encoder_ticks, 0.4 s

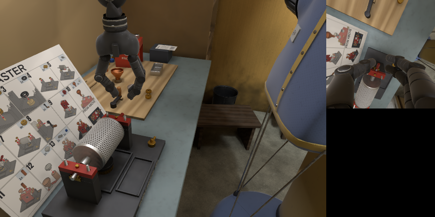R joints 123 7 -115 109 -61 26 -2, 632 116 971, -2 -2 -100, -97 -23 3, 25, tips 0 -24 176, 15 23 177, -15 23 177. Torso joints 605. Camera 420 673 1293, 13 -83 -55, -98 -18 3
3448,2126,740,3294,1355,2340,2027,25,0,-24,176,15,23,177,-15,23,177,605

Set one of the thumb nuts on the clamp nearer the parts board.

3458,2221,698,3373,1361,2309,1917,29,0,-27,176,15,25,178,-15,25,178,606
